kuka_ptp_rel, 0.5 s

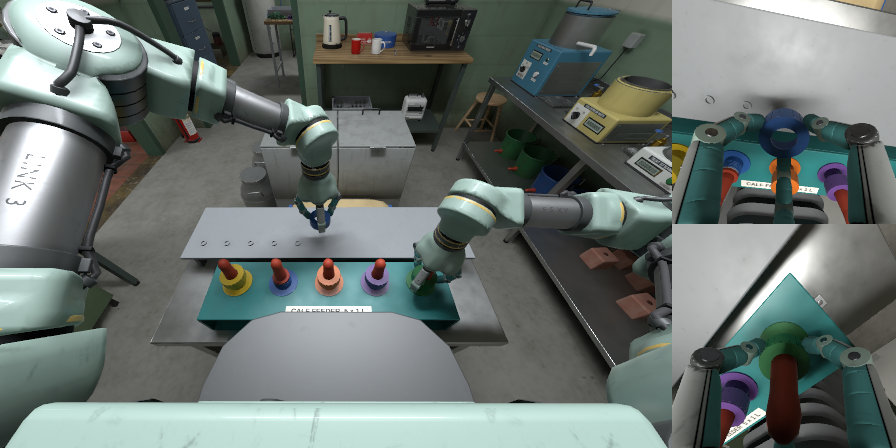R joints 81 52 -90 136 -134 108 35, 352 -214 126, 0 0 -100, -97 -25 0, 48, tips 0 -31 146, 28 15 146, -28 17 146. L joints 114 11 -127 95 -85 69 0, 497 42 171, 0 0 -100, 63 -77 0, 49, tips 0 32 146, 28 -16 146, -28 -16 146. Torso joints 370. Base. Head 0 50. Camera 104 -2 619, 64 0 -77, 0 -100 0

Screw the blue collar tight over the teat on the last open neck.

R: PTP_REL {A1 -6.95, A2 -0.66, A3 9.20, A4 -0.04, A5 -4.73, A6 8.41, A7 49.28}
R: GRIP(33.5)
L: PTP_REL {A1 9.61, A2 7.23, A3 -1.29, A4 17.44, A5 0.84, A6 -2.84, A7 64.30}
L: GRIP(33.9)
L: SET_index({index_x -1.1, index_y -0.1, index_z -1.0})
L: SET_middle({middle_x 0.9, middle_y 0.0, middle_z -1.0})
SET_torso({t1 -1.4})
